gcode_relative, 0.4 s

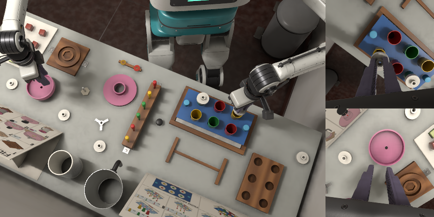R 261 -557 122, 0 1 -100, -97 -24 -1, 28. L 428 119 150, 0 0 -100, 34 -94 0, 15. Base. Camera 728 -157 1185, -29 1 -96, 7 100 -1

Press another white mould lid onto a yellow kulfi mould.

T1 G91 G1 X-17.4 Y-90.6 Z-12.0 A0.1 B0.1 C-2.2 S28.1
T2 G91 G1 X0.0 Y0.0 Z0.0 A0.0 B0.0 C0.0 S0.2
